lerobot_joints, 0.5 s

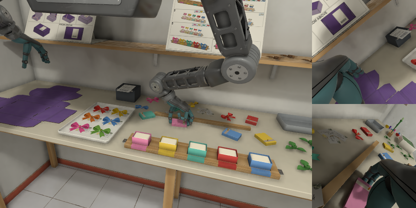R joints 24 31 -83 96 9 -102 148, 319 -187 15, 1 0 -100, 26 -96 1, 69, tips 15 5 124, 24 88 126, 6 88 126, -10 40 66. L joints -61 0 58 138 72 -63 -42, 145 475 248, 1 -1 -100, -100 2 -1, 96, tips 15 12 123, 21 -106 124, 4 -106 125, -13 -107 122. Torso joints 527. Base. Camera -491 -363 476, 85 32 -41, 37 -93 5
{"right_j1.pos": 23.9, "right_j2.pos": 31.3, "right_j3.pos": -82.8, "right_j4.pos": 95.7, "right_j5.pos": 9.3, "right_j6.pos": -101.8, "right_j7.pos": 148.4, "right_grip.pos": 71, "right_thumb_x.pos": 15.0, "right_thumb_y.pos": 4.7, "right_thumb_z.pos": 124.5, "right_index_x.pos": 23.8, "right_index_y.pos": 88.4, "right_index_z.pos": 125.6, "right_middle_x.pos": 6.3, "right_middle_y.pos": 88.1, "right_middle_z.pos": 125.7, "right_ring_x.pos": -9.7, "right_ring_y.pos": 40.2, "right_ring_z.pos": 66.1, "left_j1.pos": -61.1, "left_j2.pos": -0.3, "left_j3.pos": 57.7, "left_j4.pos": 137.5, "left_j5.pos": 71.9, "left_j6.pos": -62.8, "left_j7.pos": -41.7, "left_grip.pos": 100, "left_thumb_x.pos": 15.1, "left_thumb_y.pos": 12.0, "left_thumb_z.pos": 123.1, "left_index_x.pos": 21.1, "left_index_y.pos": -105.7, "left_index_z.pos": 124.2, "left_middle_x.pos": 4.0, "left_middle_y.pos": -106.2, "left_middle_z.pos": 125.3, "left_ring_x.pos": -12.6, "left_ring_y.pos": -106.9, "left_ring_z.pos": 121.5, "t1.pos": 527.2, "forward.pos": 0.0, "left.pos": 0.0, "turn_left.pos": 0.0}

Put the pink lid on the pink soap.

{"right_j1.pos": 25.8, "right_j2.pos": 34.5, "right_j3.pos": -87.3, "right_j4.pos": 102.5, "right_j5.pos": 7.0, "right_j6.pos": -102.0, "right_j7.pos": 144.8, "right_grip.pos": 53, "right_thumb_x.pos": 15.9, "right_thumb_y.pos": 23.3, "right_thumb_z.pos": 123.5, "right_index_x.pos": 23.2, "right_index_y.pos": 79.7, "right_index_z.pos": 125.6, "right_middle_x.pos": 6.3, "right_middle_y.pos": 79.4, "right_middle_z.pos": 123.9, "right_ring_x.pos": -9.7, "right_ring_y.pos": 40.2, "right_ring_z.pos": 61.4, "left_j1.pos": -61.1, "left_j2.pos": -0.3, "left_j3.pos": 57.7, "left_j4.pos": 137.5, "left_j5.pos": 71.9, "left_j6.pos": -62.8, "left_j7.pos": -41.7, "left_grip.pos": 100, "left_thumb_x.pos": 15.0, "left_thumb_y.pos": 12.0, "left_thumb_z.pos": 123.1, "left_index_x.pos": 21.1, "left_index_y.pos": -105.6, "left_index_z.pos": 124.2, "left_middle_x.pos": 4.0, "left_middle_y.pos": -106.2, "left_middle_z.pos": 125.3, "left_ring_x.pos": -12.6, "left_ring_y.pos": -106.9, "left_ring_z.pos": 121.5, "t1.pos": 527.0, "forward.pos": -0.3, "left.pos": 0.0, "turn_left.pos": 0.0}
